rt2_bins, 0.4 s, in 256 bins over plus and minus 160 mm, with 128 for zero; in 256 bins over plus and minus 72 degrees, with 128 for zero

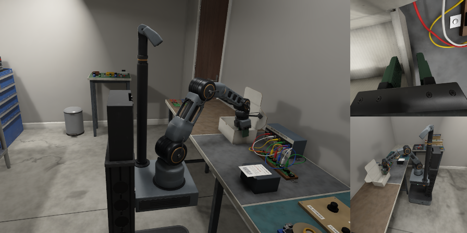R 541 199 70, 25 0 -97, -1 -100 -1, 32. Base. Camera -145 -886 598, 22 91 -35, 98 -21 6

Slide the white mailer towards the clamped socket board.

0 126 128 162 128 128 128 167 128 128 128
